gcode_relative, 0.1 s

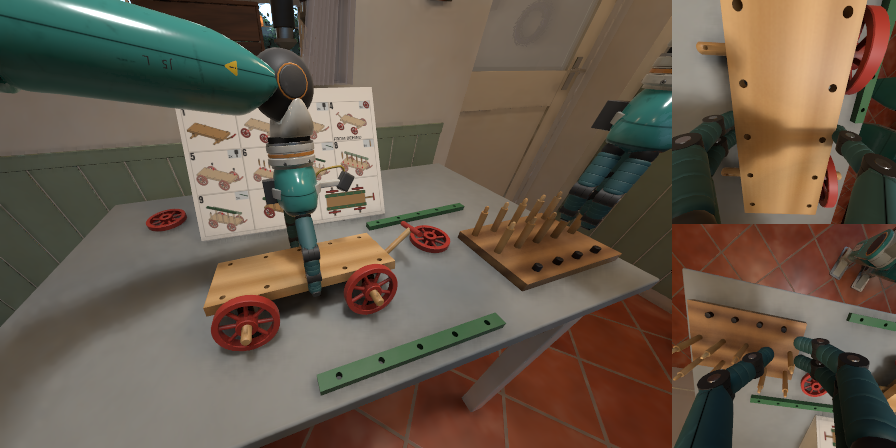R 443 -368 882, 1 0 -100, -49 87 0, 21, tips 0 -20 146, 12 19 147, -12 18 147. L 449 28 799, -21 -6 -98, -95 -24 22, 98, tips 0 59 146, 12 -56 147, -12 -56 147. Base. Head -3 36. Camera 196 -4 1049, 81 -4 -58, -5 -100 0

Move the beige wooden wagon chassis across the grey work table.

T1 G91 G1 X0.0 Y0.0 Z0.0 A0.0 B0.0 C0.0 S20.8
T2 G91 G1 X-0.1 Y0.0 Z-2.0 A0.0 B0.0 C0.0 S82.8
